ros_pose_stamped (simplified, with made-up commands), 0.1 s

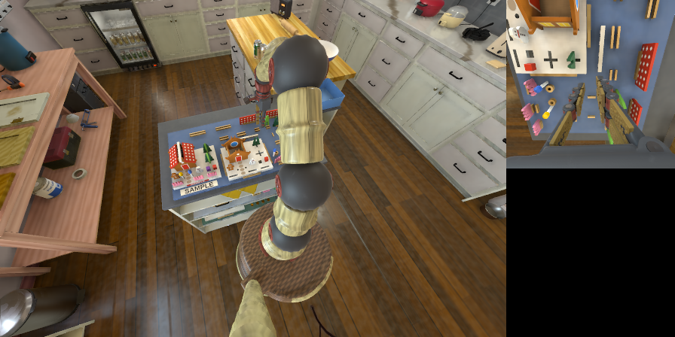R 539 -309 153, 1 1 -100, 95 -30 1, 23. Base. Camera 28 148 836, 39 -31 -87, -62 -79 0
pose: {position: {x: 0.5391, y: -0.3094, z: 0.1528}, orientation: {x: 0.806, y: 0.592, z: 0.004, w: 0.000}}
gripper: {position: 0.0229}
base: {forward: 0.0000, left: 0.0000, turn_left: 0.000}

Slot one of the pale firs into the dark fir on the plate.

pose: {position: {x: 0.5683, y: -0.3606, z: 0.1563}, orientation: {x: 0.795, y: 0.606, z: 0.001, w: 0.004}}
gripper: {position: 0.0227}
base: {forward: -0.0001, left: 0.0000, turn_left: 0.000}
